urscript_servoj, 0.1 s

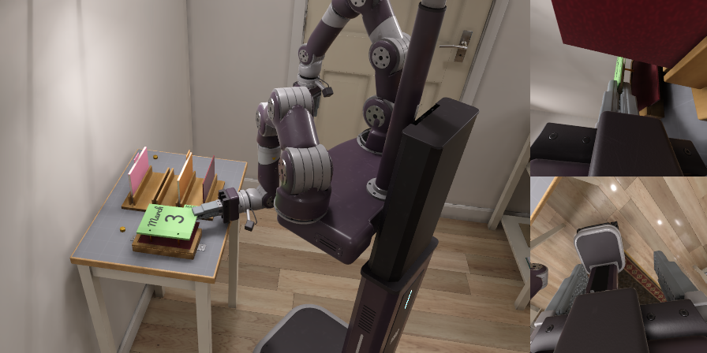R joints 6 8 19 123 0 30 -6, 350 -221 217, 0 0 -100, 0 -100 0, 94. L joints -35 59 58 69 98 -87 -81, 380 233 73, 46 89 -3, 3 -5 -100, 6. Torso joints 754. Base. Camera -404 932 1018, 49 -63 -61, -76 -65 5
servoj([0.1101, 0.1477, 0.3248, 2.1529, 0.0020, 0.5166, -0.1125]) # right
rq_move(0) # right
servoj([-0.6144, 1.0330, 1.0173, 1.2019, 1.7064, -1.5234, -1.4068]) # left
rq_move(238) # left
set_torso([0.754])
set_base([0.000, 0.000, 0.0000])

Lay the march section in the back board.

servoj([-0.6148, 1.0261, 1.0211, 1.2064, 1.6978, -1.5241, -1.3978]) # left
rq_move(255) # left
set_base([0.000, 0.000, 0.0003])
